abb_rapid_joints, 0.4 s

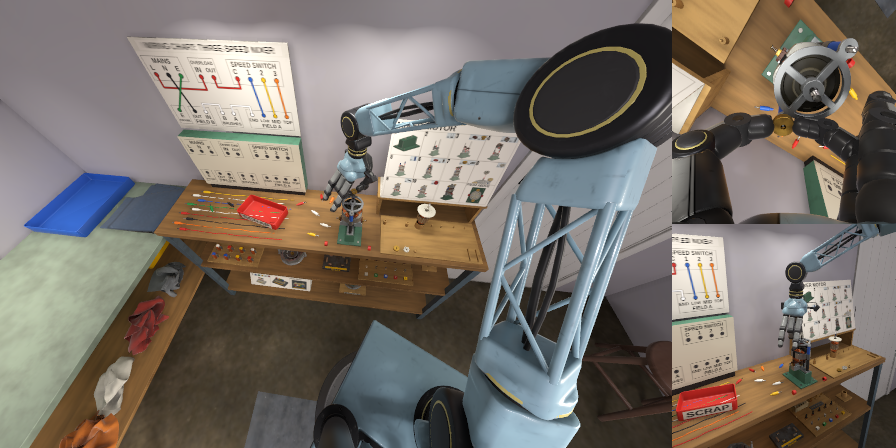R joints -19 37 39 95 -27 58 -84, 550 498 188, -1 0 -100, -87 49 1, 18, tips 0 -23 158, 30 103 174, 0 19 160, -30 103 172. Torso joints 530. Camera 14 242 806, 50 31 -81, 53 -85 0
MoveAbsJ [-18.6,36.9,38.9,95.1,-26.6,57.6,-84.0], vmax, fine, tool0;
g_MoveTo 18.5;
Set_thumb [0.0,-22.8,157.6];
Set_index [30.3,102.6,173.6];
Set_middle [0.0,19.0,159.8];
Set_ring [-30.3,102.9,172.5];
Set_torso [530.3];

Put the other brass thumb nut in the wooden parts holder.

MoveAbsJ [-16.0,37.9,43.0,94.7,-29.1,59.3,-99.1], vmax, fine, tool0;
g_MoveTo 16.1;
Set_thumb [0.0,-21.8,157.6];
Set_index [30.3,114.5,165.6];
Set_middle [0.0,17.0,158.8];
Set_ring [-30.3,107.1,169.4];
